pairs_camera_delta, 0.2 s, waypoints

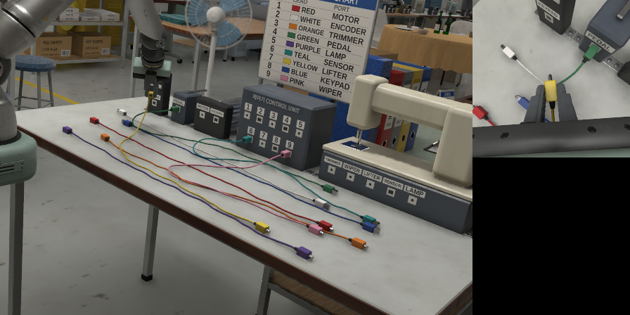R -268 -204 1893, -14 64 75, 99 11 9, 15. Base. Camera 1364, 14 -94 -32

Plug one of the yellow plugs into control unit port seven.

position x=+0 y=+0 z=-1 grip=-15 | base forward=+0 left=-14 turn_left=+0.0
